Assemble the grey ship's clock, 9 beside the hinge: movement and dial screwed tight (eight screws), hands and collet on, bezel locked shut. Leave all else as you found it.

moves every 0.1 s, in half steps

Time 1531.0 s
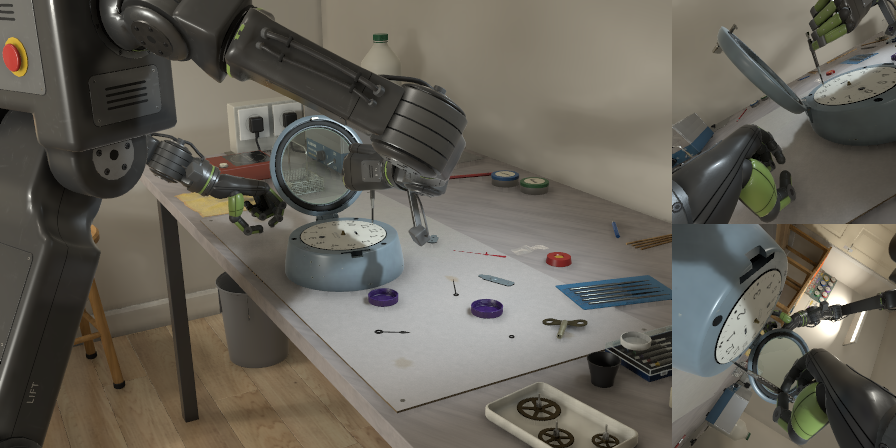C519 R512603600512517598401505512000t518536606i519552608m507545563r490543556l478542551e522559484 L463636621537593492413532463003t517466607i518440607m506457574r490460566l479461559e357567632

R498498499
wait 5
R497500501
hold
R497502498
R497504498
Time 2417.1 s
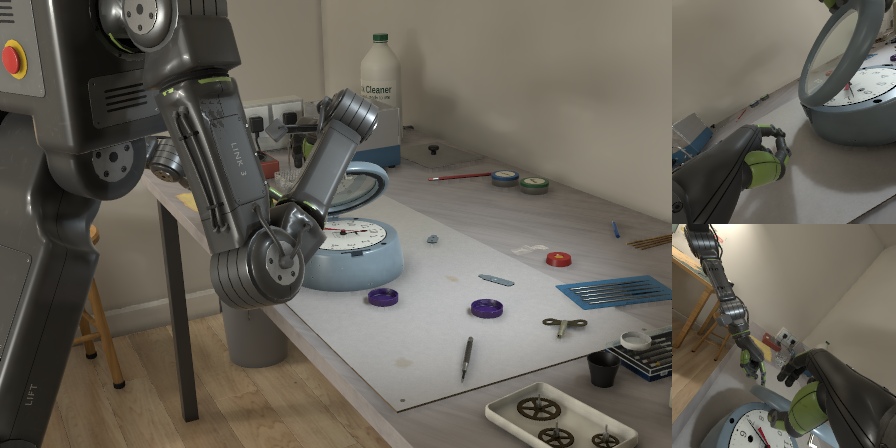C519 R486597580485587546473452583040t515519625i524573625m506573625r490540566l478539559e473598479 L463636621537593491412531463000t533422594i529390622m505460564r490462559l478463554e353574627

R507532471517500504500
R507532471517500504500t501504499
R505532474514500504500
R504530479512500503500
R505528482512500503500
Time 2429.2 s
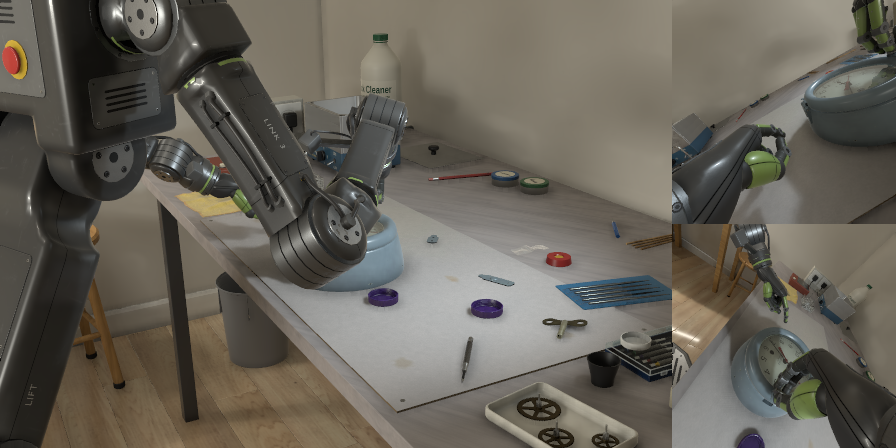C519 R504616566500600500476500597001t515542624i524557626m506558625r490540566l479539560e492588474 L463636621537593491412531463000t533422594i529390622m505460564r490462559l478463554e353574627

Rt505534480i495478490m499482490r500500497l501500497
Rr500500497
Rt505534480i494479490r500500497l501501498
Rr500500497l501500498
Rr500500497l500500498
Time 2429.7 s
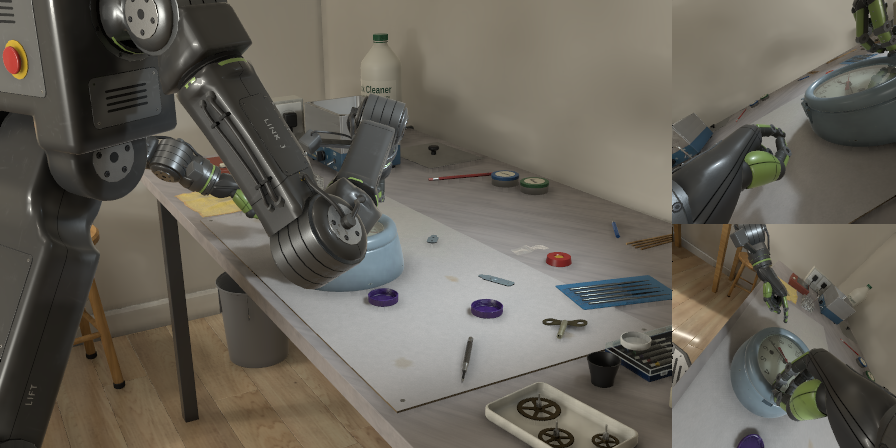C519 R504616566500600500476500597000t516542624i525555626m501556624r490540561l479540555e492588474 L463636621537593491412531463000t533422594i529390622m505460564r490462559l478463554e353574627

Rt504534480m504484491r500500497l500500498
hold
Rm503483491r500501498l500501498
hold
hold
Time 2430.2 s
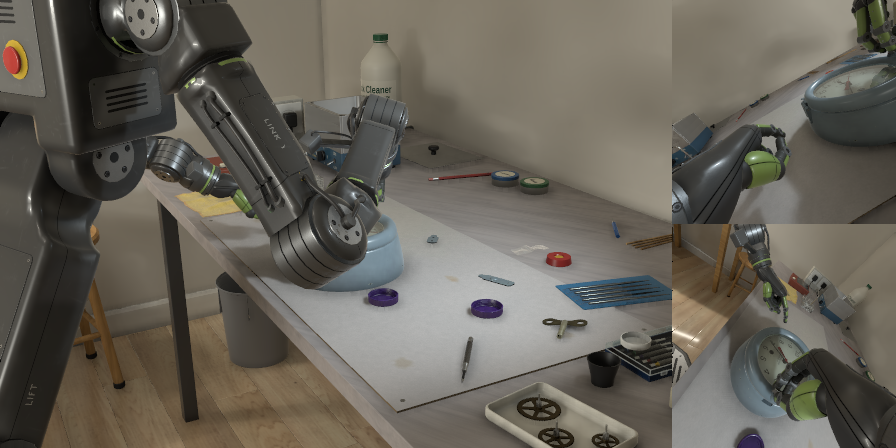C519 R504616566500600500476500597000t516543624i525555626m506556624r490541558l479541552e492588474 L463636621537593491412531463000t533422594i529390622m505460564r490462559l478463554e353574627

R497498498500488500500t503534480i494478489m499484491r500501499l500501499
R497498498500476500500
R498498499500468500500m498485492r499501499l500501499
R498498499500464500500
R498498499500464500500
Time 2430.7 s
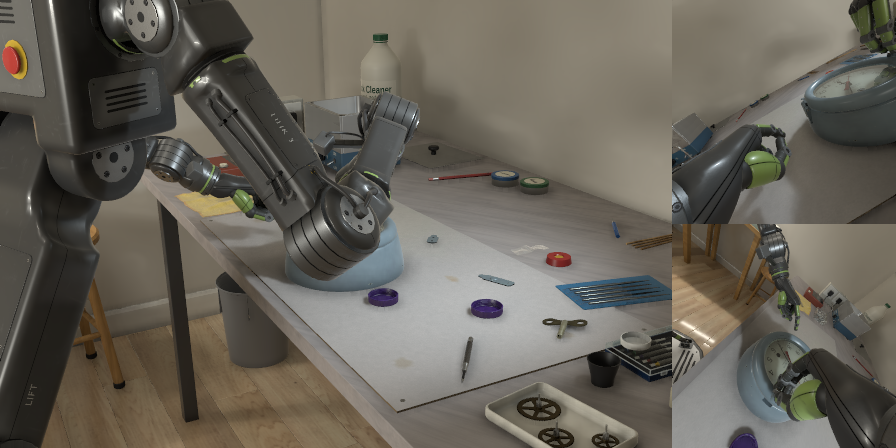C519 R504616566500600500456500590000t515542623i523555626m506556624r490542556l478542551e497586476 L463636621537593491412531463000t533422594i529390622m505460564r490462559l478463554e353574627

R501498498500464500500r500501499
R500498500500462500500
R500498500500462500500
R500498500501464498500
R498498499501464498500
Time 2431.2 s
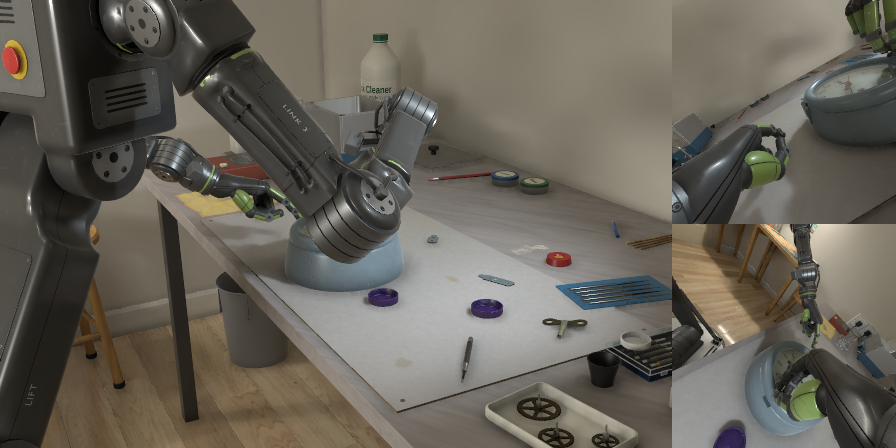C519 R504616566500600500428500569000t514542623i523555626m505556624r490543556l478542551e503583482 L463636621537593491412531463000t533422594i529390622m505460564r490462559l478463554e353574627

R498498499500462500500
R498498499500462500500
R498498499500464500500
R498498499500464500500
R498498499500462500500
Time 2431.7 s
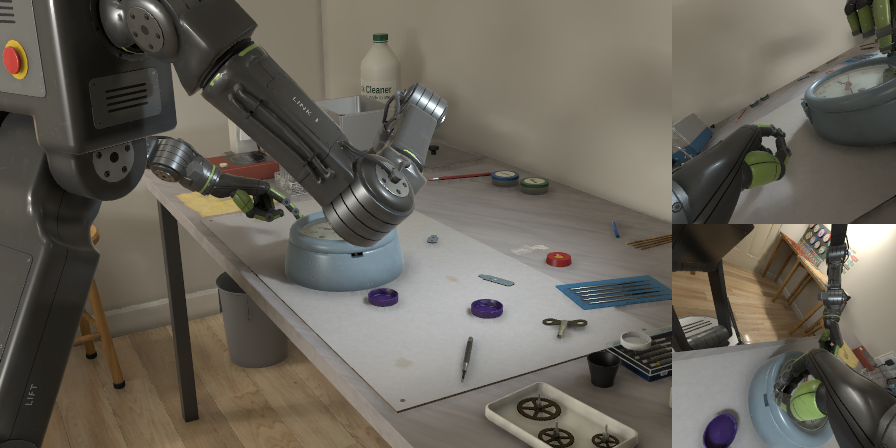C519 R504616566500600500408500540000t514542623i523555626m505556624r490543556l478542551e507581490 L463636621537593491412531463000t533422594i529390622m505460564r490462559l478463554e353574627

R498498499500462500500
R498498499500464500500e519484529
R497498501500464500500e529472524
R497498498500464500500e533464522
R497498498500464500500e531464523
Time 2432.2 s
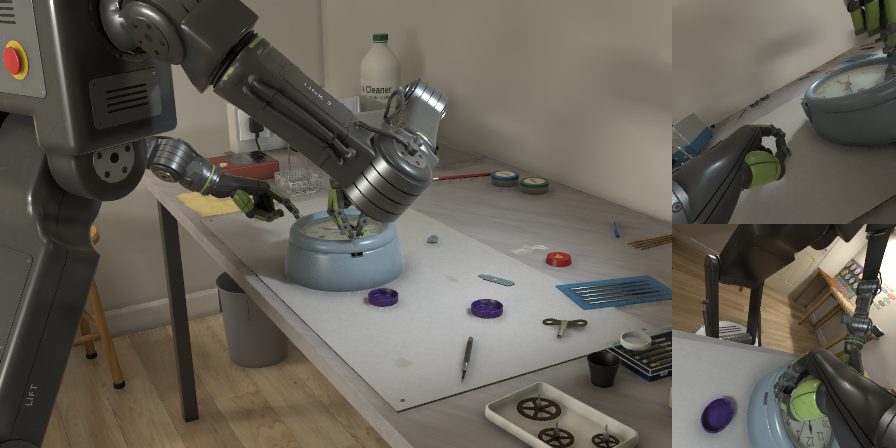C519 R504617566500600500400500506000t514542624i523555625m505555624r490543556l478542551e514575497 L463636621537593491412531463000t533422594i529390622m505460564r490462559l478463554e353574627

R498498499500464500500e527464528
R497498498501462498500
R497498498501462498500e516476530
R498498496500466500500m500488493e520470528
R499498497500480500500
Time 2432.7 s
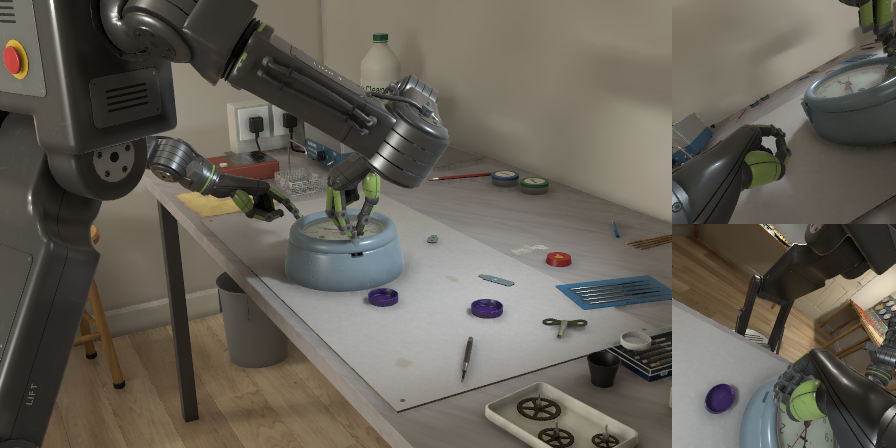C519 R504617566500600500404500472000t516541624i522556626m505553624r490543556l478542551e519567504 L463636621537593491412531463000t533422594i529390622m505460564r490462559l478463554e352574627

R499498497500492500500i496477489m500490495
hold
hold
hold
hold
